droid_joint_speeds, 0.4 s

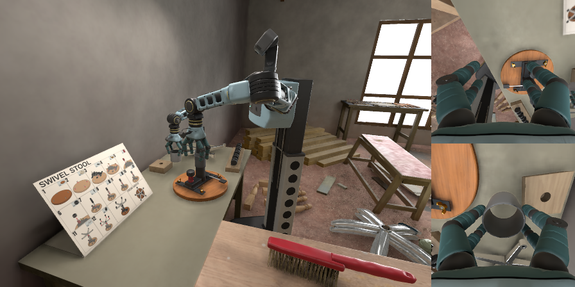R joints 73 28 -95 63 -97 72 -111, 564 -193 145, -1 0 -100, 84 -53 0, 57, tips 19 -35 131, 19 38 131, -19 37 131, -19 -35 131. L joints 118 53 -126 109 -78 72 2, 453 239 303, -1 0 -100, 67 -74 0, 75, tips 19 46 131, 19 -45 131, -19 -46 132, -19 45 131. Torso joints 733. Base. Camera 500 1115 670, -14 -93 -34, -99 14 2

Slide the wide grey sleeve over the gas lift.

[0.06, 0.05, 0.00, 0.16, 0.00, 0.06, 0.10, 0.63, 0.000, 0.000, 0.000, 0.000, 0.000, 0.000, 0.000, 0.000, 0.000, 0.000, 0.000, 0.000, 0.00, 0.00, 0.00, 0.00, 0.00, 0.00, 0.00, 0.33, 0.000, 0.000, 0.000, 0.000, 0.000, 0.000, 0.000, 0.000, 0.000, 0.000, 0.000, 0.000, 0.000, 0.000, 0.000, 0.000]
